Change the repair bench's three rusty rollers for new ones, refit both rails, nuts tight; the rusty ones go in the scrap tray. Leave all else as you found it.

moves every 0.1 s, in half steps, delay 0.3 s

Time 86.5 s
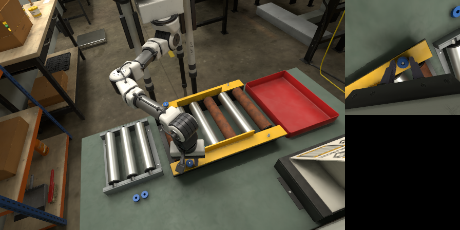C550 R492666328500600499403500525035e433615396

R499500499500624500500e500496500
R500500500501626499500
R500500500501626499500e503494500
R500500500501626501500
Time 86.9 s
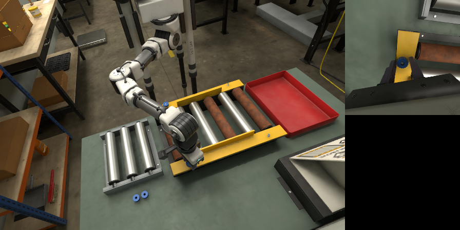C550 R492666328500600499449501586035e433615396

R500498500501624501500e504492498
R501498501500624500500
R499502501500626500500e499496501
R500502500500626500500
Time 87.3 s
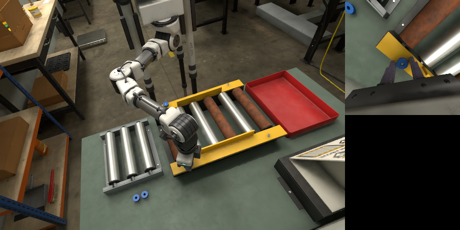C550 R492666328499600500536500593035e433614396

R500500500500624500500e501494499
R500498500500624500500
R500500500500626500500
R500502500501626499500e501496499
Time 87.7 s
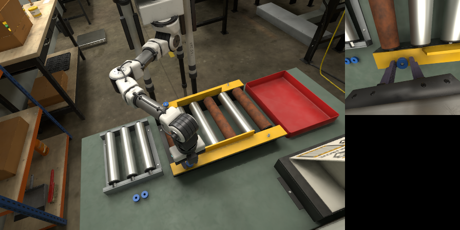C550 R492666328500600500595500530035e433614396

R500500500501624499500
R499498501500624500500
R500500500500626500500e500494500
R500500500500626500500
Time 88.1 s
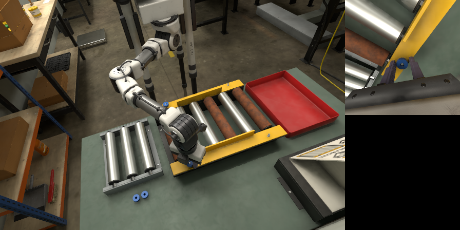C550 R492666328500600501583500444035e433613396

R500500500500622500487
R500500500500604500500e501494499
R500500500500572500500
R500500500500502500500
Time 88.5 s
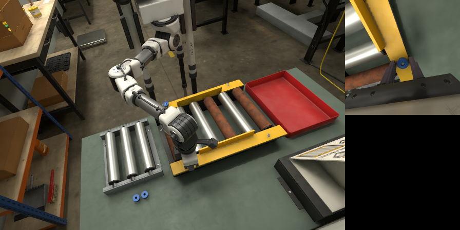C550 R492666328500600500508500400035e433612396

R500500500500432500500
R501500501500390500500e501502499
R501500501500378500500
R501500501500376500495e500504500
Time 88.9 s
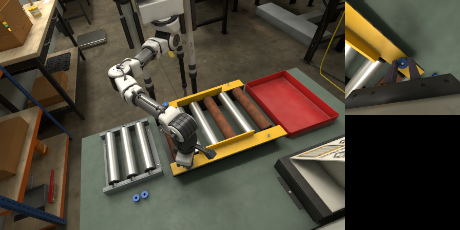C550 R492666328501600500480500402026e433611397

R501500501500374500500
R501500501500374500500e499504501
R501500501500374500500
R501500501500374500500e499502501
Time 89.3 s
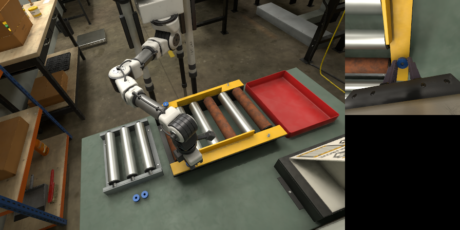C550 R492666328500600500561500421026e433612396

R501500501500374500500
R501500501500374500500e499500501
R501500501500376500500
R501500501500376500500e497500503
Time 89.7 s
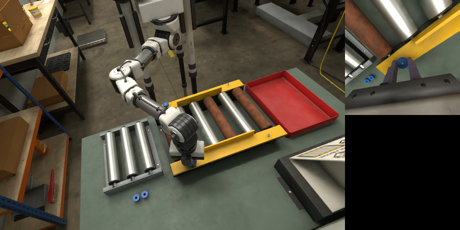C550 R492666328500600500599500511026e433614396

R501500501500374500500
R501500501500374500500e499500501
R501500501500374500500
R501500501500374500500e500498500
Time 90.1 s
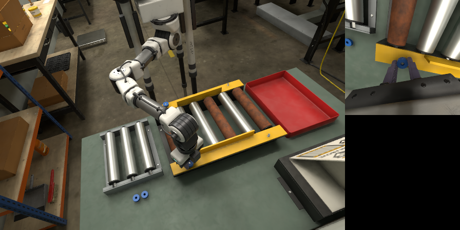C550 R492666328499600500563500578026e433614396

R501500501501374499500
R501500501501376499500e500502500
R501500501500376500500
R501500501500374500500e500498500
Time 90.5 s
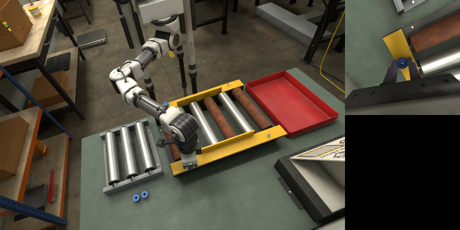C550 R492666328499600500467500594026e433614396

R501500501500374500500
R501500501500374500500e501500499
R501500501500378500514
R501500501500396500509e501498499
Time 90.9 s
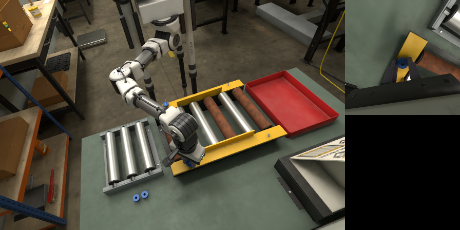C550 R492666328500600499410500544026e433615396

R501500501500420500500
R500500500500454500500
hold
hold
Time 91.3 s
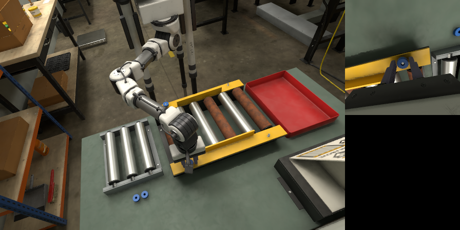C550 R492666328500600500406500466040e433615396

hold
R500500500500500500505
hold
hold
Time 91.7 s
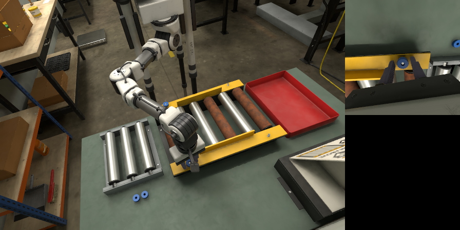C550 R492666328500600500411500454038e433615396

R500500500500544500500
R500500500500588500500e500498500
R500500500500614500500
R500500500500622500500e499492501
R500500500500626500500
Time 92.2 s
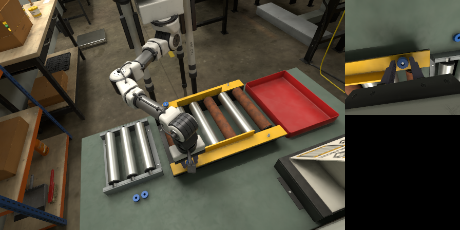C550 R492666328500600500404500472035e433615396

R500500500500626500500
R500500500500624500500e499500501
R500500500500624500500
R500500500500626500500e500494500
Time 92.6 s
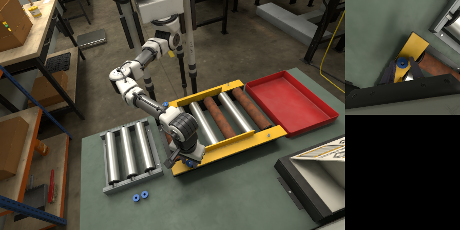C550 R492666328500600499424500565035e433615396

R501502501501626499500
R500500500500624500500e503494500
R500500500501624501500
R500498500500626500500e500494500
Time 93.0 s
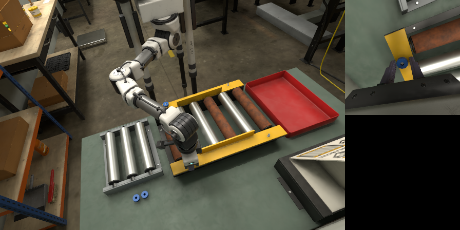C550 R492666328500600500492500600035e433615396

R500496500500626500500
R499502501500624500500e501492499
R500504500501624499500
R500500500500626500500e499496501
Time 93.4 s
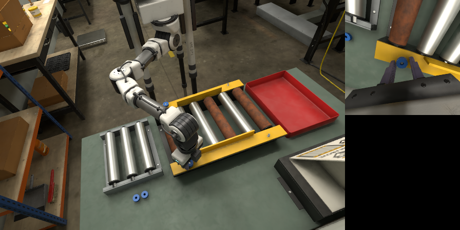C550 R492666328500600500573500568035e433614396

R500498500500626500500
R500498500500624500500e500494500
R500500500500624500500
R500500500500626500500e500492500
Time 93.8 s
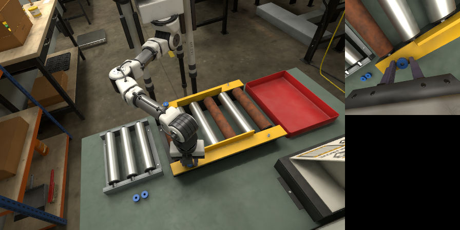C550 R492666328500600500599500485035e433613396

R501502501500626500500
R500500500500626500500e499494501
R500500500500622500487
R500500500500604500500e499494501
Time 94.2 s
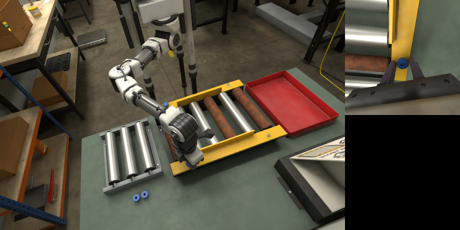C550 R492666328500600500550500414035e433612396

R500500500500572500500
R500500500500502500500
R500500500500432500500e500502500
R501500501501390499500
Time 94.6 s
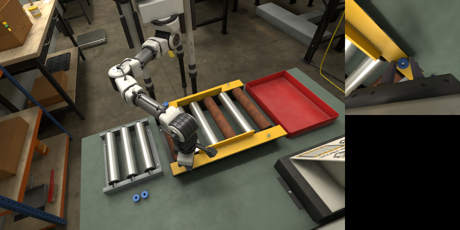C550 R492666328500600500473500404035e433611396

R501500501500378500500e500504500
R501500501500374500495
R501500501500374500500e499504501
R501500501501374499500
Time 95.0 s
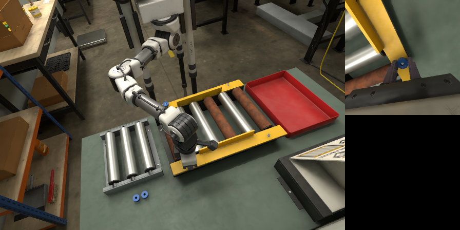C550 R492666328500600500521500402026e433612396

R501500501501376499500e500502500
R501500501500376500500
R501500501500374500500e499502501
R501500501500374500500
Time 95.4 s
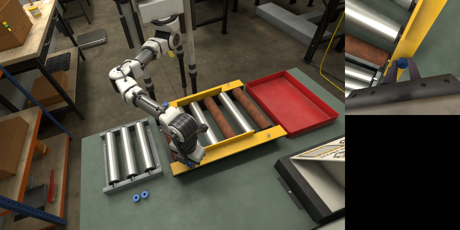C550 R492666328500600500590500456026e433613396

R501500501500374500500e499502501
R501500501500374500500
R501500501500374500500e499500501
R501500501500374500500
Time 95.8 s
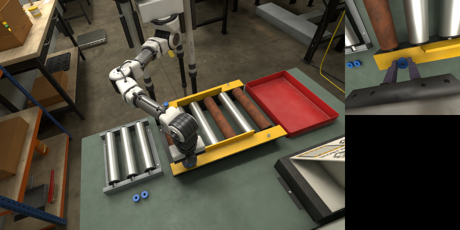C550 R492666328500600500590500543026e433614396

R501500501500374500500e499500501
R501500501500376500500
R501500501500376500500e500498500
R501500501500374500500
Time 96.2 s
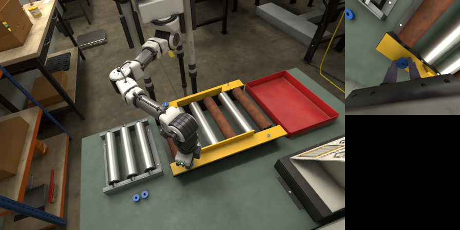C550 R492666328499600500523500597026e433614396

R501500501500374500500e500498500
R501500501500374500500
R501500501500374500500e500498500
R501500501500374500500
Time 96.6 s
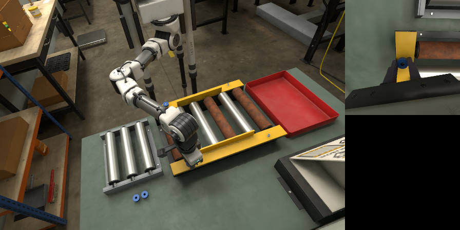C550 R492666328499600500438500578026e433615396

R501500501501378499515e501500499
R501500501500396500509
R501500501500428500500
R501500501500498500500
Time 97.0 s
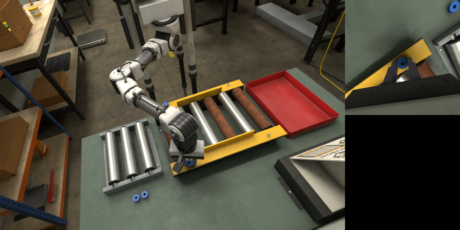C550 R492666328500600500401500490026e433615396

R500500500500568500500e500496500
R500500500500608500500
R499498499500622500500e499498501
R500500500500624500500e499498501
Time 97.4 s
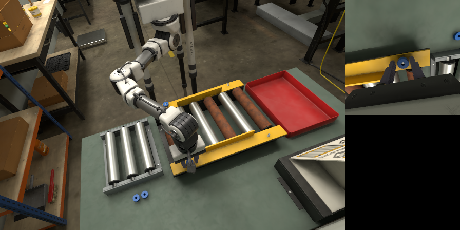C550 R492666328500600500402500482035e433615396

R500500500500626500500
R500500500500626500500e499498501
R500500500500626500500
R500500500500624500500e499496501
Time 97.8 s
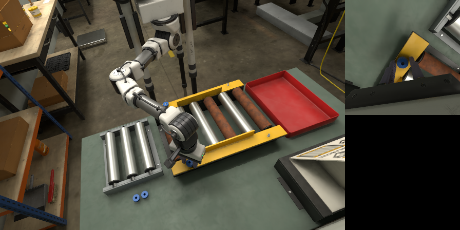C550 R492666328500600500417500555035e433615396

R500502500500624500500e503494500
R500500500500626500500
R500500500501626499500e500498500
R500496500501624499500
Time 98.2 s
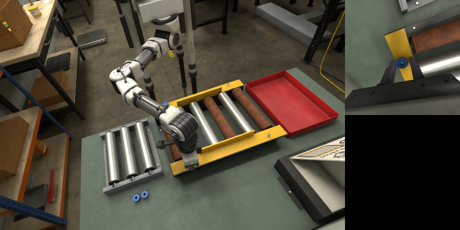C550 R492666328500600499491501600035e433615396

R499500501500624500500e503492497
R500502500501626501500
R500500500500626500500e501494499
R500500500500626500500
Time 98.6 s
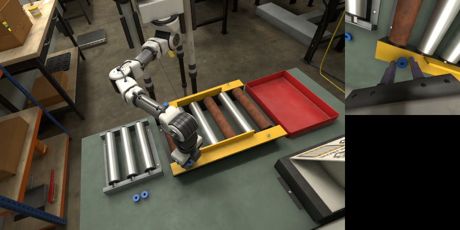C550 R492666328500600500573500569035e433614396

R500500500500624500500e499494501
R500500500500624500500
R500500500500624500500e500494500
R500500500500626500500
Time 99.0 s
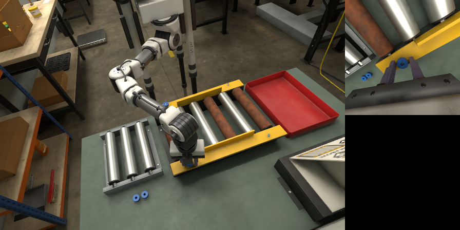C550 R492666328500600500599500485035e433613396

R500500500500626500500e499494501
R500500500500626500500
R500500500500622500487e499494501
R500500500500604500500
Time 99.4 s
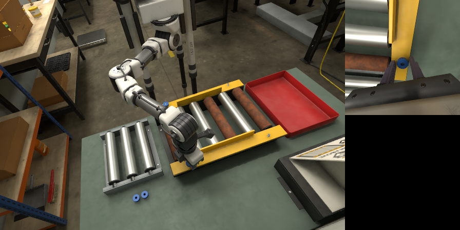C550 R492666328500600500550500414035e433612396

R500500500500580500500
R500500500500546500500
hold
hold
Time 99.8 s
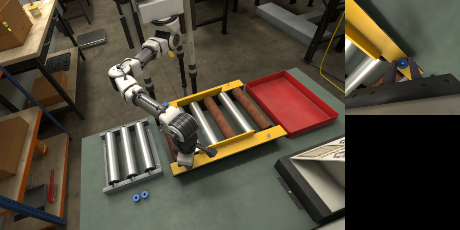C550 R492666328500600500473500404027e433611396

R501500501500500500495
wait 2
R501500501500454500500e499498501
R501500501500410500500
R501500501500384500500e500502500
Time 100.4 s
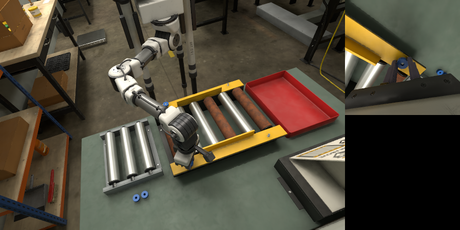C550 R492666328500600500460500408026e433612396

R501500501500378500500
R501500501500374500500e500502500
R501500501501374499500
R501500501501374499500e499504501
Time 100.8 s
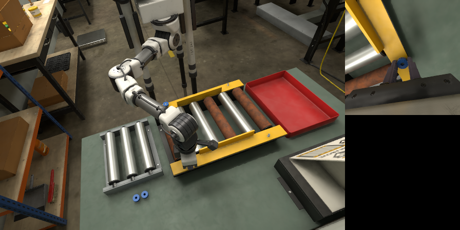C550 R492666328500600500521500402026e433612396

R501500501500374500500
R501500501500374500500e500502500
R501500501501374499500
R501500501501374499500e499502501
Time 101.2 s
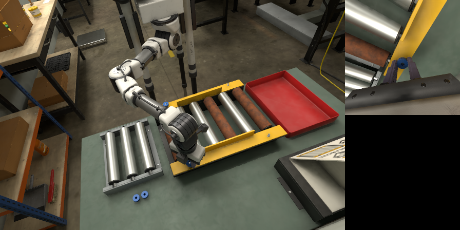C550 R492666328500600500590500456026e433613396

R501500501500376500500
R501500501500376500500e499498501
R501500501501374499500
R501500501501374499500e499502501
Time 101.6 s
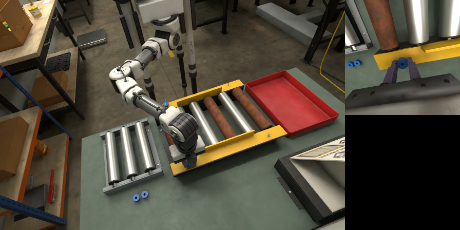C550 R492666328499600500585501553026e433614396

R501500501500374500500
R501500501500374500500e501498499
R501500501501374499500
R501500501500376500500e501500499
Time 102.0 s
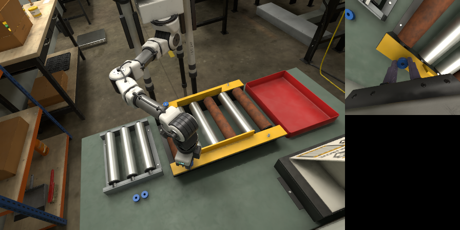C550 R492666328499600500523500597026e433614396

R501500501500376500500
R501500501500374500500e501500499
R501500501500374500500
R501500501500374500500e501500499
